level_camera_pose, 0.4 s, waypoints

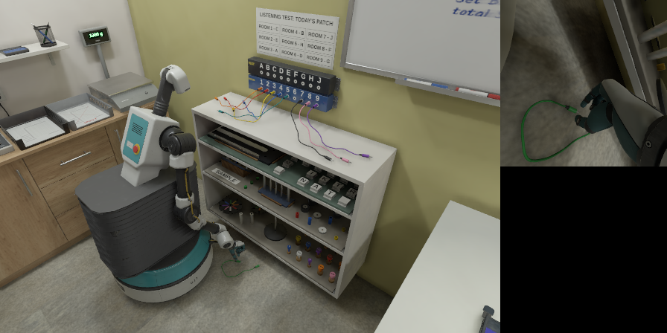R -120 1496 1177, 17 96 -24, 33 17 93, 9, tips 15 30 124, 15 64 125, 7 43 74, -10 41 66, -21 39 59. Base. Camera 1549, -2 58 81, 100 3 0
R470874544517596476533517593009t500500500i500500500m500500500r500500500l500500500 B500500500

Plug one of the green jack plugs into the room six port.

R470877545517596476533517593009m500500499
